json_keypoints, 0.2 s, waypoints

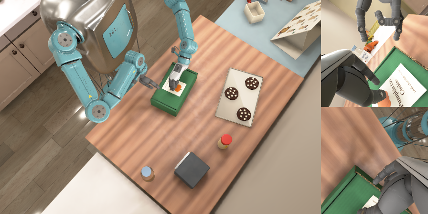R 359 -114 1039, 79 2 -62, -62 12 -78, 39, tips 15 10 124, 15 84 125, 6 43 74. L 442 -51 998, 15 -34 -93, 8 94 -33, 5, tips 15 -33 124, 15 -62 125, 6 -44 74. Base. Camera 674 -604 2250, -18 31 -93, 89 46 -2
{"right": {"points": [264.4, -115.9, 1112.8, 376.8, -117.5, 1061.5, 340.6, -110.5, 1015.7], "thumb": [15.4, 9.8, 124.5], "index": [15.4, 84.0, 125.4], "middle": [6.5, 43.3, 73.9]}, "left": {"points": [423.7, -10.3, 1108.9, 443.3, -39.4, 993.5, 441.2, -62.8, 1001.7], "thumb": [15.4, -33.0, 124.4], "index": [15.3, -62.2, 125.3], "middle": [6.3, -43.7, 74.2]}, "base": [0.0, 0.0, 0.000]}

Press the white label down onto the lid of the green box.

{"right": {"points": [273.5, -147.7, 1124.0, 385.8, -149.8, 1072.4, 349.4, -142.7, 1026.5], "thumb": [15.5, 9.2, 124.4], "index": [15.5, 84.4, 125.4], "middle": [6.4, 43.5, 73.1]}, "left": {"points": [403.5, -8.9, 1108.2, 423.1, -38.2, 992.8, 421.1, -61.6, 1001.1], "thumb": [16.1, -33.8, 124.3], "index": [14.9, -62.7, 125.3], "middle": [6.2, -43.6, 74.2]}, "base": [0.0, 0.1, 0.000]}
